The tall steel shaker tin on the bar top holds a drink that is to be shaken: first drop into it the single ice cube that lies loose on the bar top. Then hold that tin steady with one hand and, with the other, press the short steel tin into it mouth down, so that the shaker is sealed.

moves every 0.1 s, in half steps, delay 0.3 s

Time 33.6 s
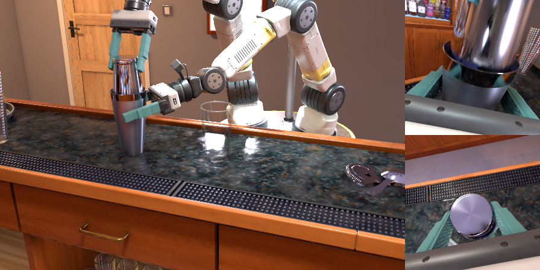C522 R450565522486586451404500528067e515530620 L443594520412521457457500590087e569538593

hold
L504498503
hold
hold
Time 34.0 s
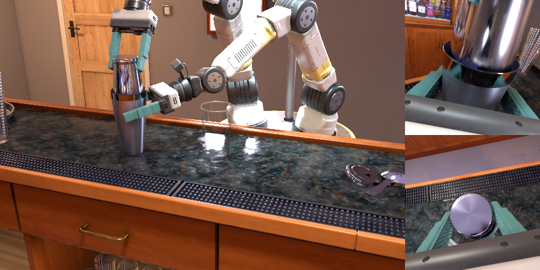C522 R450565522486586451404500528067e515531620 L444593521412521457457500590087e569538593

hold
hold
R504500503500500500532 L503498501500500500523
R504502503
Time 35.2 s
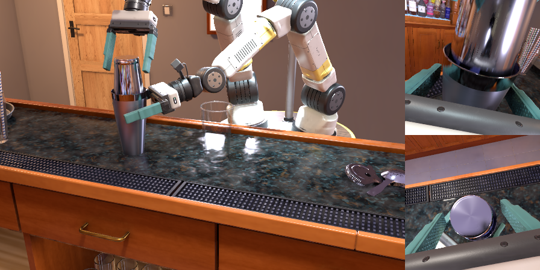C522 R450565522486586451404500528099e515530620 L444593520412521457457500590110e569538593

R522456543 L554480527
R524450551 L564474533
R526446554 L571472536
R525448553 L570472534
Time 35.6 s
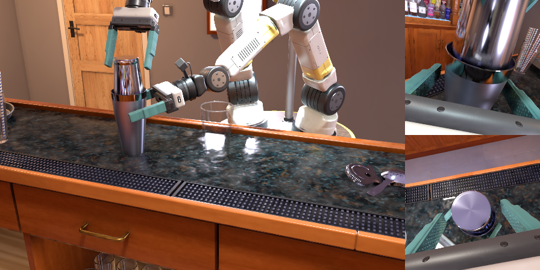C522 R451563525486586451404500528099e516529623 L448592522412520457457501590110e572535595

R521456546 L557478528
R518466536 L542482522
R511482519 L525490511
R504494507 L509496504
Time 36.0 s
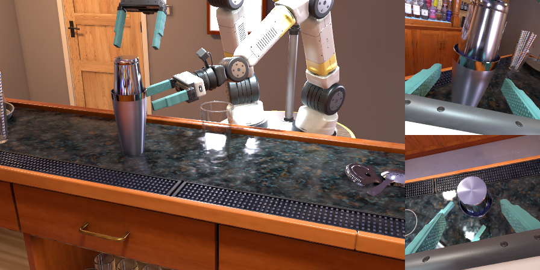C522 R456551536486586451404500528099e518524633 L462587529412520457456501590110e585528602

hold
hold
hold
hold
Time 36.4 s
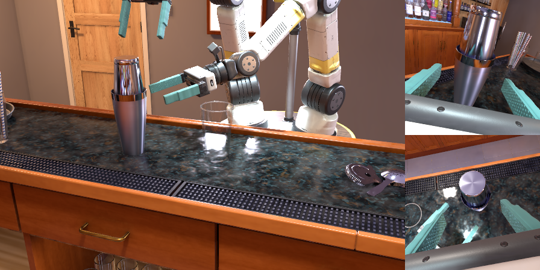C522 R458547541486586451404500528099e518523637 L468584532412520457456501590110e590525605

R504498503 L502498503
hold
hold
L504498503
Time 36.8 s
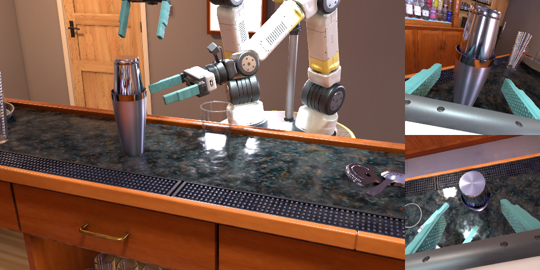C522 R458547541486586451404500528099e518523637 L468584532412520457457501590110e590525605

hold
hold
hold
hold
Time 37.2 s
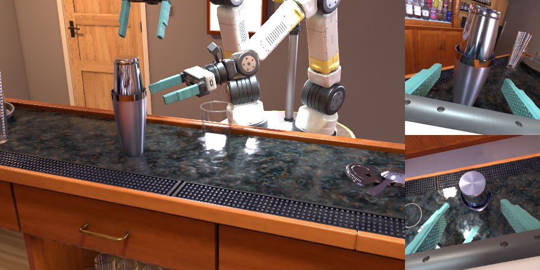C522 R458547541486586451404500528099e519523637 L468584532412521457457501590110e590525605

done
